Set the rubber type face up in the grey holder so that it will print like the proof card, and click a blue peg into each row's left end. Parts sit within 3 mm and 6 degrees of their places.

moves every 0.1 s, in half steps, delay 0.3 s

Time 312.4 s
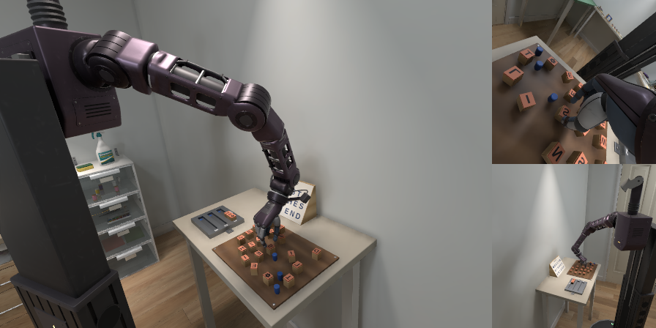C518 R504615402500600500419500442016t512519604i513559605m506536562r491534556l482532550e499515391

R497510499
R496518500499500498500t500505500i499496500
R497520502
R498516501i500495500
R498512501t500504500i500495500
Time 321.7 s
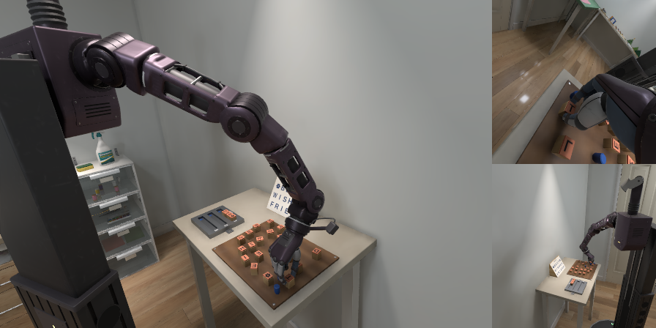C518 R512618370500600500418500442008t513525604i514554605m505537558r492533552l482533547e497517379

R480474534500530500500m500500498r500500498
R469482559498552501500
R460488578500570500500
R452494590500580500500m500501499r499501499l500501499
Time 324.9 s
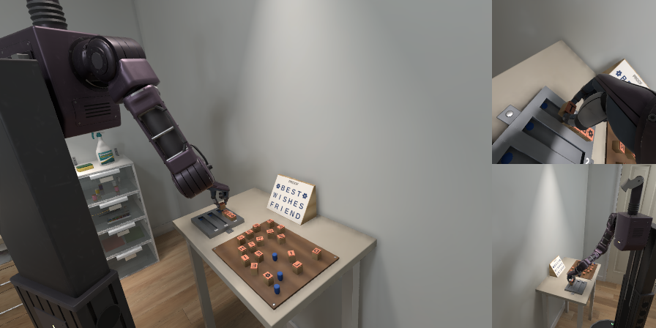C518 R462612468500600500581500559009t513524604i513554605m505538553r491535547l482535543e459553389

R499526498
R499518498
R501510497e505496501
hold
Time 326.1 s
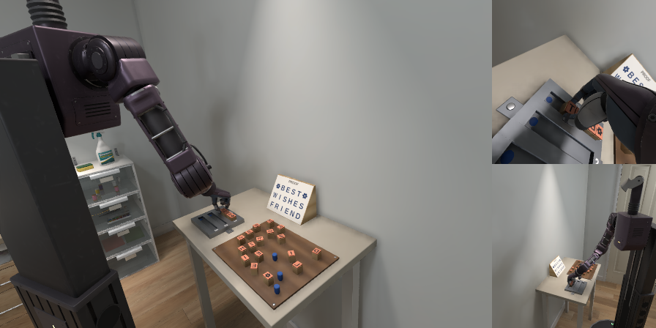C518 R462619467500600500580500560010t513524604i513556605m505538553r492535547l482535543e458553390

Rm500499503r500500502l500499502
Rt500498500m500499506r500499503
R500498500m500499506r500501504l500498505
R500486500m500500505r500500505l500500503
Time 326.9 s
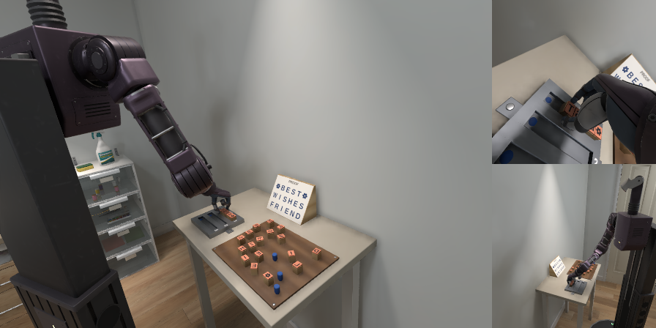C518 R462617467500600501580500560016t512519604i513560606m506536560r492534553l481534548e459553389

R547484385500446500500r500500501l501499501
R551490367500438500500e601384398
R551496367500438500500e589376419
R552500369500438500500e568380433
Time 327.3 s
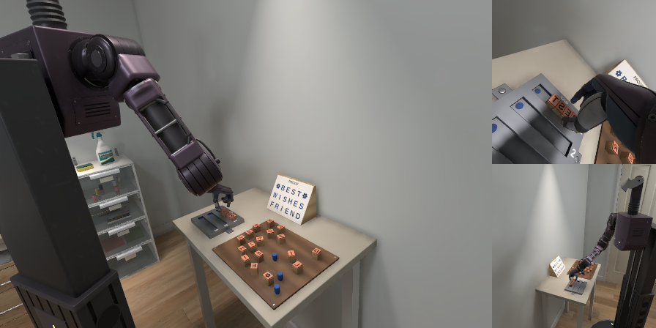C518 R467612454500600500566500575016t512519604i513560606m506536562r492534555l482534549e473541372

R551500372500438500500e539398443
R549500373500438500500e509422439
R547500372498436501500e475456429
R548504366496436500500
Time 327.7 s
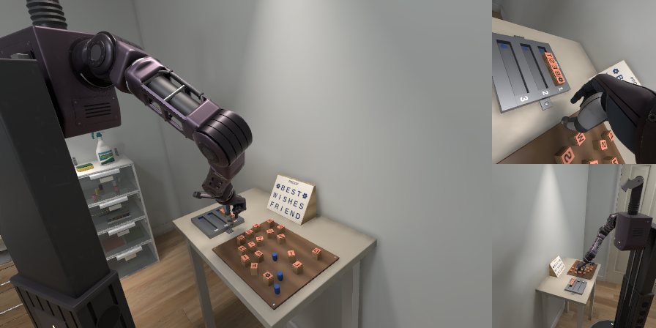C518 R478611427501600501527499596016t512519604i513560606m506536562r492534556l482533550e487517357

R551506365497438499500
R551510365498438501500
R550514374500440500500
R539514404500454500500
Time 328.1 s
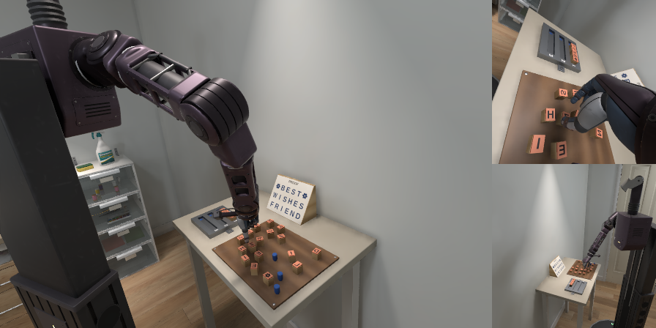C518 R489611399500600500481500598016t512519604i513560606m506536562r492534556l482533550e480512343

R526512437500468500500
R511508471500484500500
R501502495500494500500
hold
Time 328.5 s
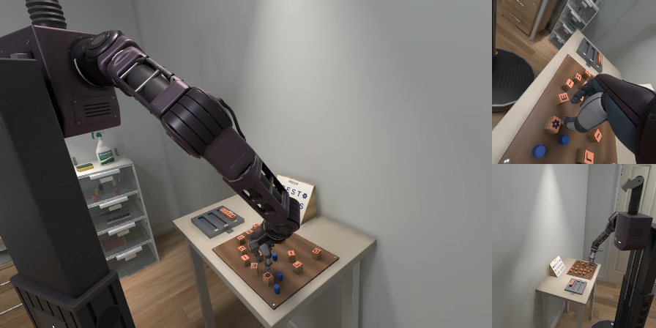C518 R499614374500600500445500584016t512519604i513560606m506536562r492534556l482533550e478516344

hold
hold
hold
R500500504
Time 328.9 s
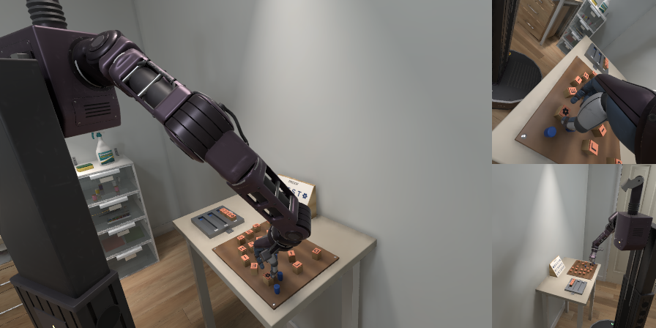C518 R499614373500600500443500582016t512519604i513560606m506536562r492534556l482533550e478517345

hold
hold
hold
R498508501
R498518501t500504501i500494500
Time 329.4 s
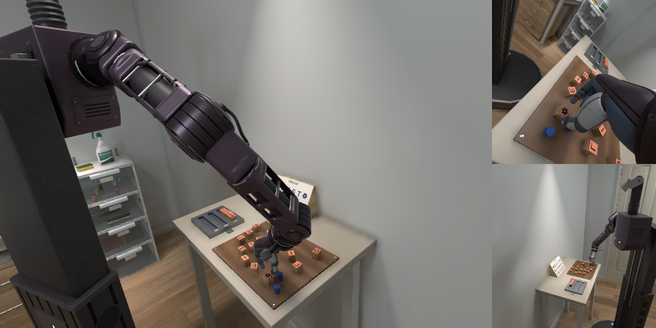C518 R499615373500600500443500582016t512519604i513560606m506536562r492534556l482533550e478517345

R498520504
R498516504t500505500i500494500
R498512504t500506500i500494500
R499506503t500504499i500496499
R498502501t501508498i501492497m500500499r500500499l500500499
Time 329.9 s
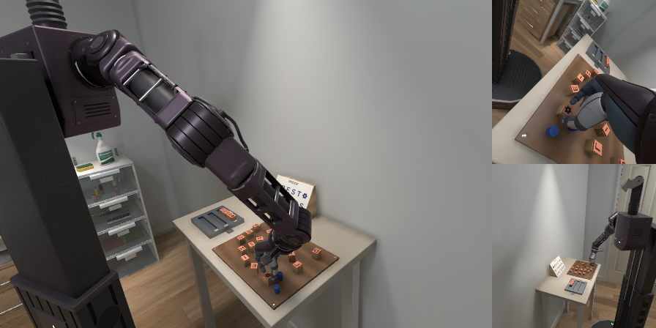C518 R499618373500600500443500582011t512522605i513555606m506536562r492534556l482533550e477521347

R498502501t501512496i502488496m500500497r500500497l500500498
Rt501513496i502487496
R498498501m500500497r500500497l501500498
R498486504i502488496m500500497l501501498
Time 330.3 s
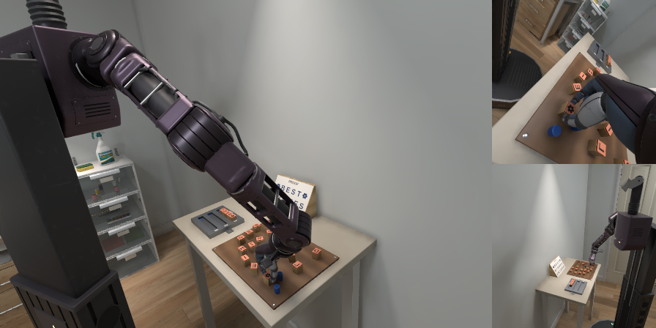C518 R499619373500600500443500582009t512523605i513553605m506536562r492534555l482533549e477523348

R497472506500502500500r500500498
R490454522501510497500m500500497r500500498l500500498
R480444546503520494500
R465456580508534491500m500500497r500500498l500500498
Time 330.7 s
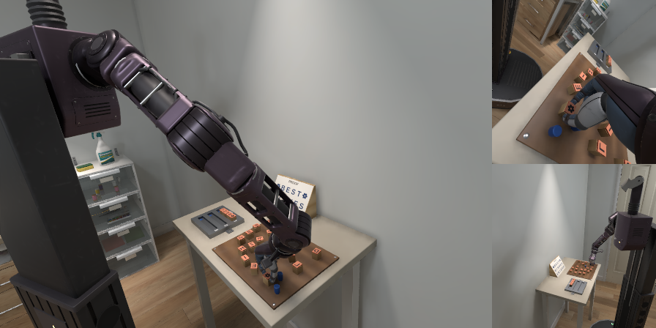C518 R499618374500600500443500582008t512524604i513553605m506537558r492534552l483533546e477520346

R450476607514548488500
R444492620518554487500
R446496623520554486500m500501499r500501499l500501499
R447500625519554489500
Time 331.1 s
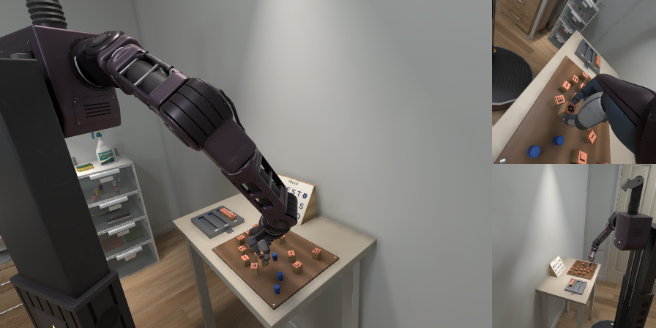C518 R493609388507600504463499593008t512524604i513553605m506537554r492534549l482533544e477510339

R447500625519556494500
R448500627518556499500r499501499l500501499
R449500624512554505500
R450500626506554510500
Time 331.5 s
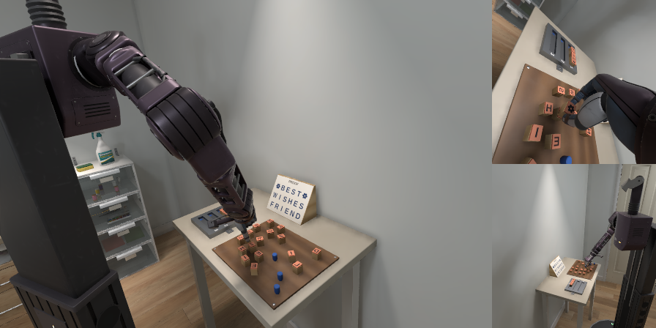C518 R484608410517598511496489599009t512524604i513553605m506537553r492534548l482534543e472519341

R451500625502554515500
R451502625498554520500
R451506625494554522500e437592612
R452512622493554520500e427582630
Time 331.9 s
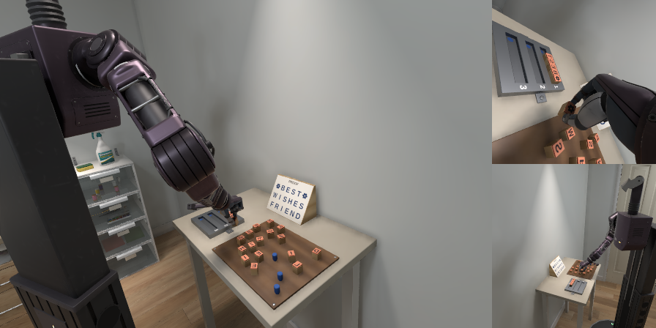C518 R473609438516598511540483590009t512524604i513553605m506538553r491535547l482535543e465538354

R454516616491552517500
R461516594492540514500
R474510563495526507500
R487506530498514504500
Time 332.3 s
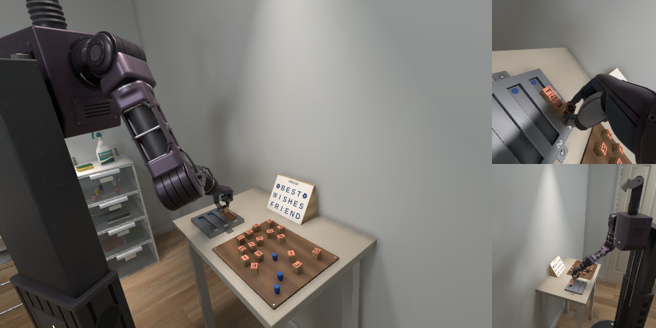C518 R463611463504600503573495568009t512524604i513553605m506538553r491535547l482535543e449555380

hold
hold
hold
hold
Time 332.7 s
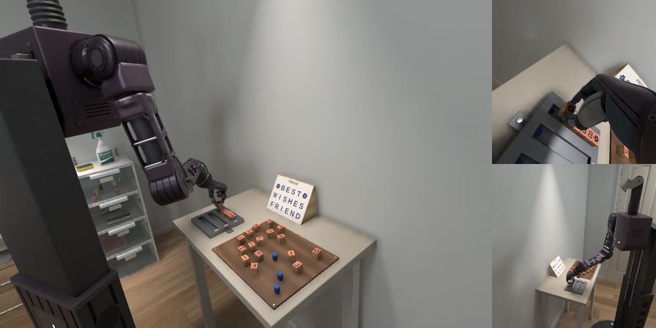C518 R459613472500600500581500559009t512524604i513553605m506538553r491535547l482535543e443558391

hold
R497500499
hold
R499500498
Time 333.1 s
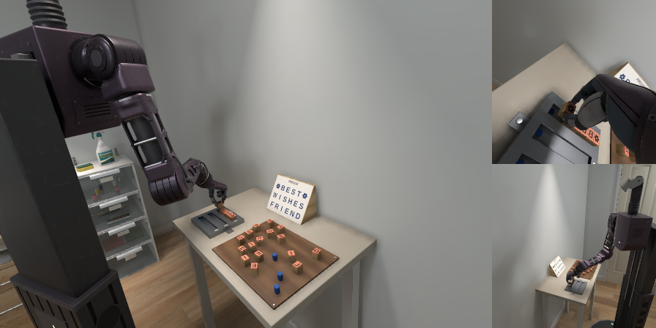C518 R459613472500600500581500559009t512524604i513553605m506538553r491535547l482535543e443558391

hold
hold
hold
R500512500
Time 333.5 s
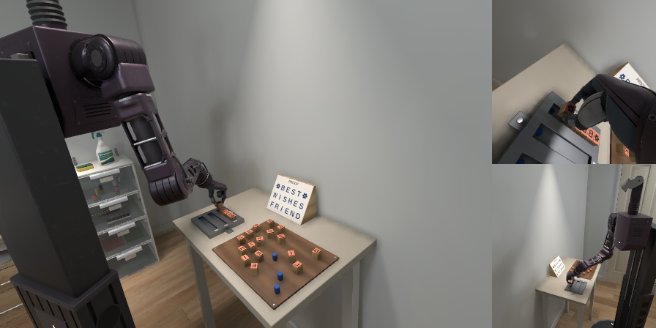C518 R459613472500600500581500559009t512524604i513553605m506538553r491535547l482535543e443558390

R501524497501502497500
R499528498
R497524499
R500516500
R502510496
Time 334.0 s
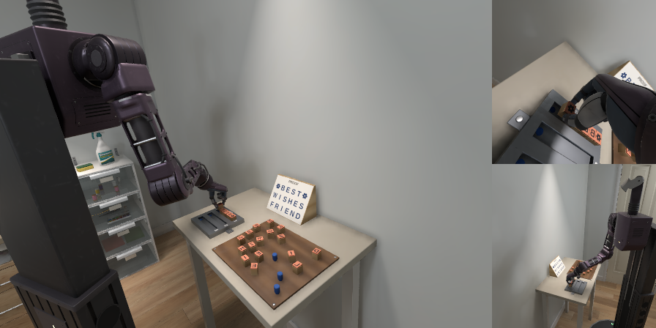C518 R459616471501600500581499558009t512524604i513553605m506538553r491535547l482535543e442558391

hold
hold
hold
Rt501506498i501494498
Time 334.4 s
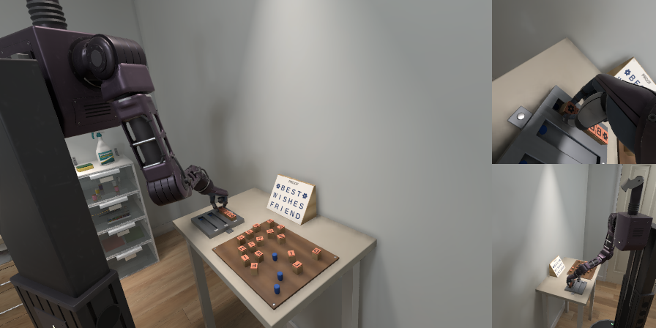C518 R460619471501600500581499558009t512524604i513553605m506538553r491535547l482535543e442558391

Rt501500500i500499500
Rt500498500i500502500
Rt500496500i500504500
Rt500496500i500504500
Ri500504500m500500501r500500501l500500501
Rt500499500m500499504r500498502l500499503
Rm500500505r500499505
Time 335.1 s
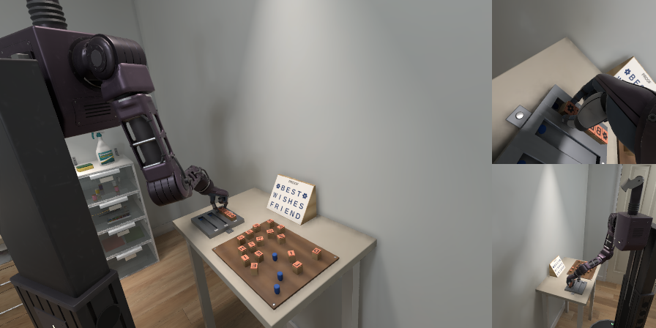C518 R460619471501600500582499558014t513520604i513557605m506538553r491535547l482535543e442558391

R498492501m500500505l501498504
R498480501498500501500m499500505r500500503l500500503
R506470490
R518470471r500500502l500500501
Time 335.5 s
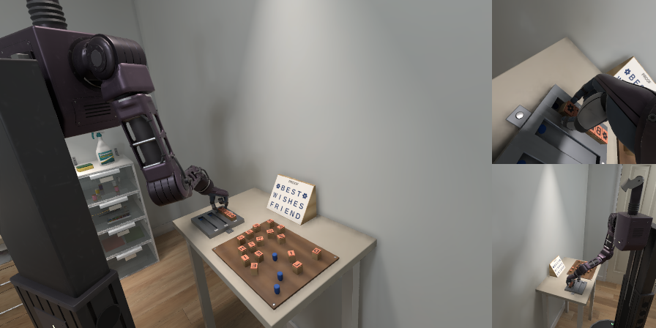C518 R460619471501600500582499558017t513518604i513560605m506537557r491534551l482534545e442558391

R535474441t500503499i500496499m500500501r500500502l501499502
R554480409t501508499i501492499m500500499r500500501l501499501e550474409
R566488391t500502500i500498500m500500501r500500501l501499501
R570496384500498500500t500505499i500495499m500500499r500500499
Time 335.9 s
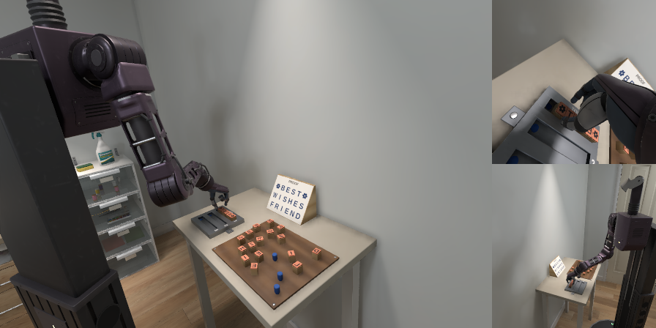C518 R464613464500600499582500558016t513519604i513559605m505537561r491534554l482533549e445557384

R570506384t499497501i499503501m500500501r500500501l500500501
R570514384500500500500m500500501
R561516401e535444432
R544514429
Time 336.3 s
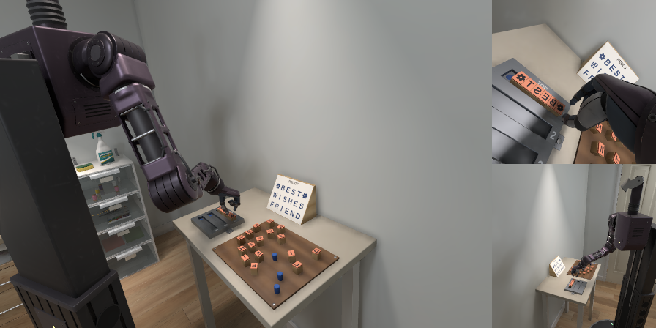C518 R478612441500600500581500559009t513524604i513555605m505537561r491534555l482533550e456547362

R527510459
R511504482
hold
hold
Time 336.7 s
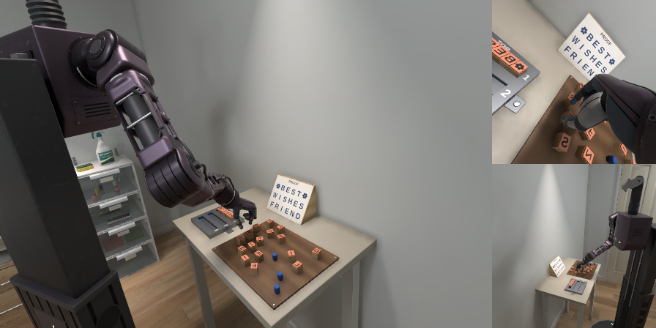C518 R487614425500600500581500558014t513521605i513558606m505536562r491534556l482533550e461538352

hold
R499510503
R499520503t500507500i500493500
R499524503
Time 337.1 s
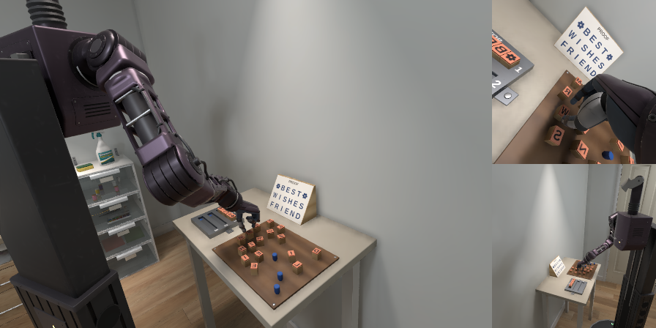C518 R488614424500600500581500558014t513521605i513558606m505536562r491534556l482533550e461538351

R498518504t500506500i501492500
R499512503t501504499i501495499
R498508501t501509498i502490497m500500499r500500499l500500499
R498504501t501513496i502487495m500500497r500500497l501500498
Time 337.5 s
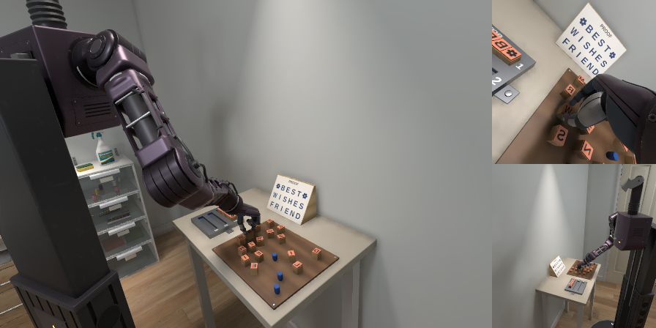C518 R488618424500600500581500558009t512524605i512555607m505536562r491534556l482533550e460540353

R498504501t501514495i502487495
Rt502515495i502487495m500500497r500500497l501500498
R499498503t502514496i502487496m500500497l500500498
R499486503
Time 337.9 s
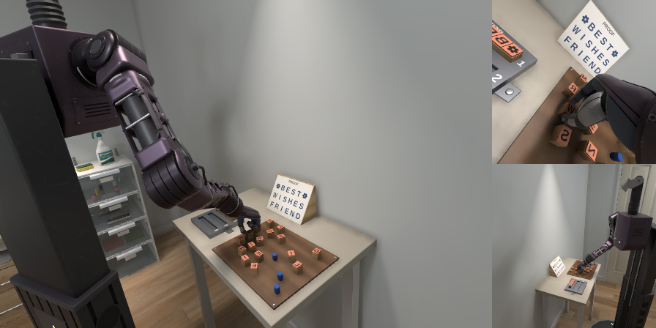C518 R488620424500600500581500558008t512524605i513553606m505537560r491534553l482533548e459541353

R498474504m500500497r500500498l500500498
R485460513
R467454531
R445464552m500500498r500501498l500501498e489520520
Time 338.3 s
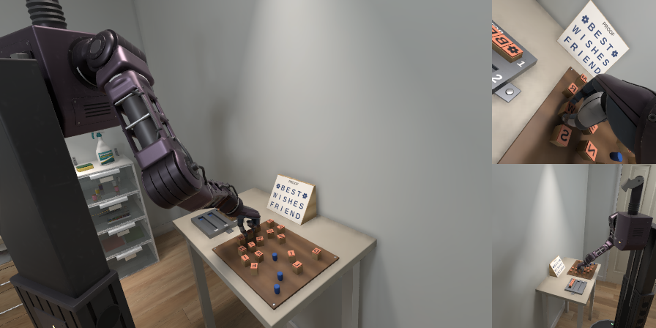C518 R488618424500600500581500558008t513524605i514553606m505537557r492533552l482533547e460540352

R425482571
R417500577
R419510576m500501499r500501499l500501499
R434512561
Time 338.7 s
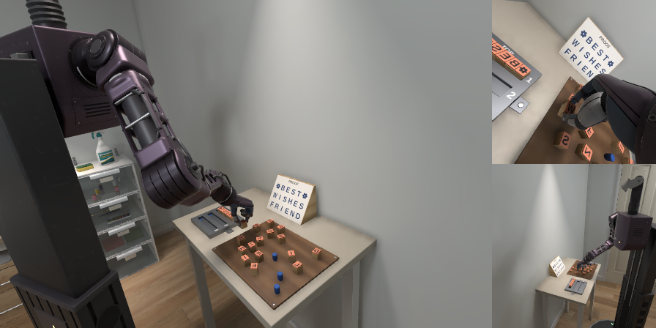C518 R480610432500600500581500558008t513524605i514553606m505537554r492534549l482534544e457544356

R457510541
R478506522
Rt502514496r500501499
hold
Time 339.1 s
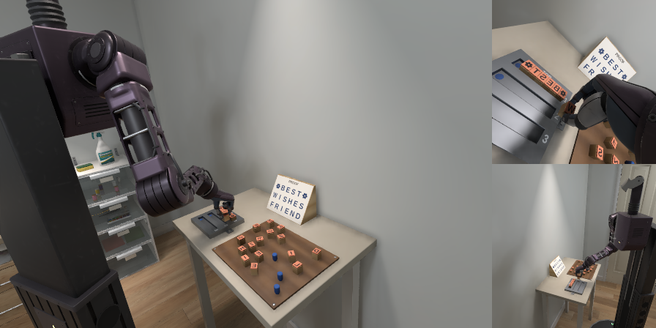C518 R465612446500600500581500558009t513524605i514553606m505538553r492535548l482535543e447552366

hold
R499514498502504499500
R501526497502506496500e491504505
R499530498
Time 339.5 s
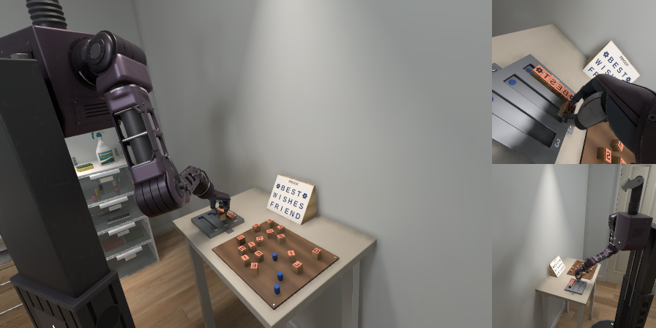C518 R464612447500600500581500558009t513524605i514553606m505538553r492536547l482535543e446552367

R500526500
R502518499500502500500
R501510497
hold
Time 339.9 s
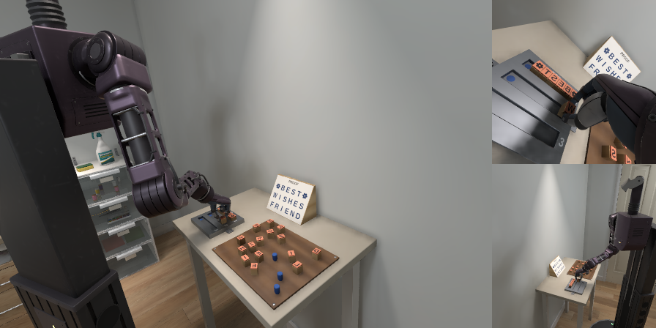C518 R464617447502600501583498556009t513524605i514553606m505538553r492536547l482535543e444553368

hold
R500500500
hold
Rt502511497i501490497
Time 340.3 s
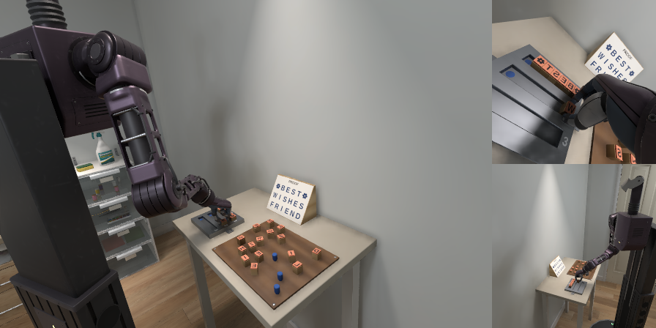C518 R464619446502600501583498555009t513524605i514553606m505538553r492536547l482535543e444553368

Rt500504499i500496499
Rt500499500i500501500
Rt500497500i500503500
Rt500495500i500505500
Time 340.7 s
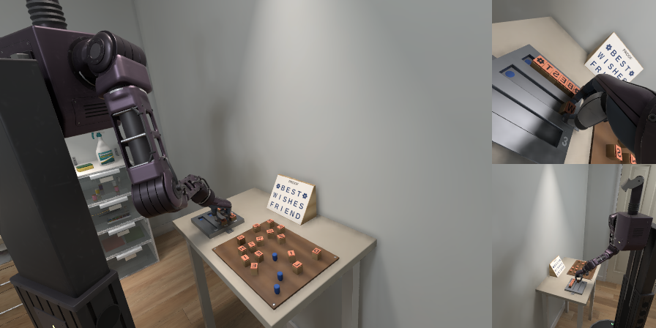C518 R464619446502600501583498555009t513523605i513554606m505538553r492536547l482535543e444553368

Rt500495500i500506500m500499504r500500501l500500501
Rt499498500i499504500m500499506r500498505l501498504
Rm500499506r500499504l500499503
Rm500500505
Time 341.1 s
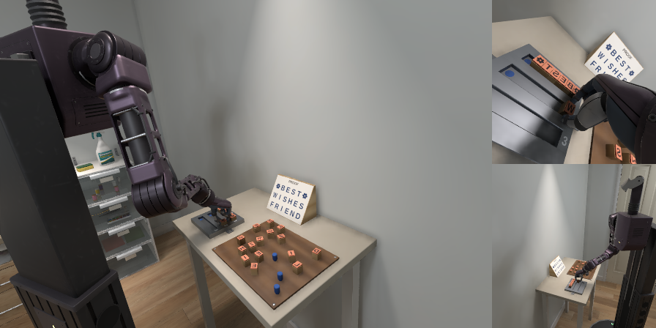C518 R465619446502600501583498555017t513519605i513559606m505537554r492536547l481535543e444553368

R499486503498500501500i500499500m500500502r500500502l500500501
R502474499498498504500m500500502l500500502
R515468487498490504500
R532470468498482501500r500500502
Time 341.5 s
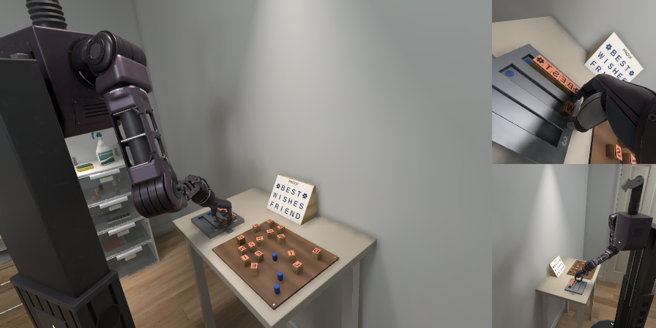C518 R465618446502600500583498555017t512518605i513561606m505536561r492535552l481534546e444553368

R556478445500468500500l501500501
R576484424500458500500r500500502l501499502e613410428
R587490414500452500500
R590496412500450500500
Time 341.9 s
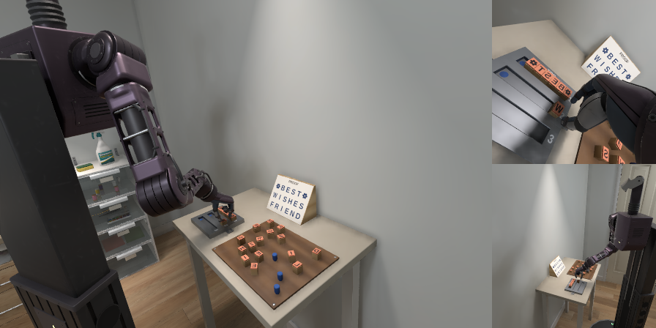C518 R469613442500600499578500563017t512518605i513560606m505536562r492534554l481534548e455547360

R585500415501450502500
R587500414500450500500
R587500414500450500500
R588502415500452500500
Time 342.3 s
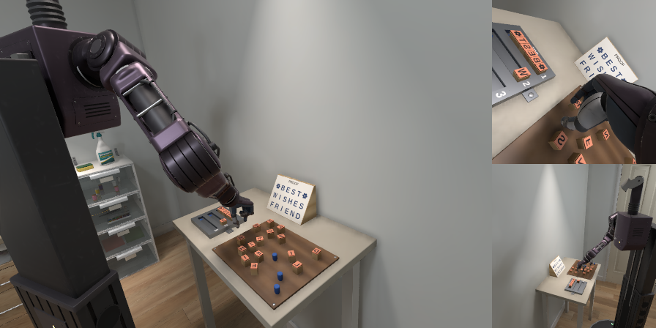C518 R489611421500600500548500588017t512518605i513560606m505536562r492534555l482533550e476524349

R588510415500452500500
R582516418500454500500
R563514434498462501500
R540510457498474501500
